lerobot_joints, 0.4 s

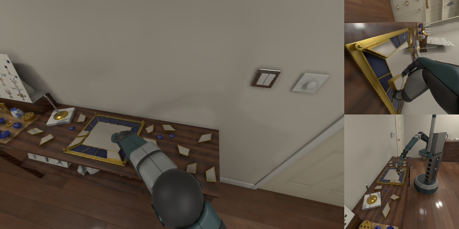R joints -95 55 70 9 -52, 5 758 856, 44 37 -82, -70 71 -5, 26, tips 15 19 124, 15 75 125, 6 45 63. Torso joints 561. Base. Head 57 46. Camera -16 241 1514, 38 59 -72, 84 -54 0
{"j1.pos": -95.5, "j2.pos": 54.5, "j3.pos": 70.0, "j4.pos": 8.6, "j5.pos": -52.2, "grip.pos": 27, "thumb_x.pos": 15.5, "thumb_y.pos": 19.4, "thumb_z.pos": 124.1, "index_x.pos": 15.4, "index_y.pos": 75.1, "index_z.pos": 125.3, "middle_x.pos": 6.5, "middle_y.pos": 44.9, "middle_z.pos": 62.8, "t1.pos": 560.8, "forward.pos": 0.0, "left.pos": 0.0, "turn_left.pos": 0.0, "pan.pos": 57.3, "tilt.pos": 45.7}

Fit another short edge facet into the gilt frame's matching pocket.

{"j1.pos": -95.5, "j2.pos": 54.9, "j3.pos": 70.5, "j4.pos": 7.5, "j5.pos": -52.5, "grip.pos": 11, "thumb_x.pos": 16.1, "thumb_y.pos": 29.4, "thumb_z.pos": 122.3, "index_x.pos": 16.4, "index_y.pos": 64.1, "index_z.pos": 123.5, "middle_x.pos": 6.4, "middle_y.pos": 44.9, "middle_z.pos": 62.7, "t1.pos": 560.8, "forward.pos": 0.0, "left.pos": 0.0, "turn_left.pos": 0.0, "pan.pos": 57.2, "tilt.pos": 45.7}
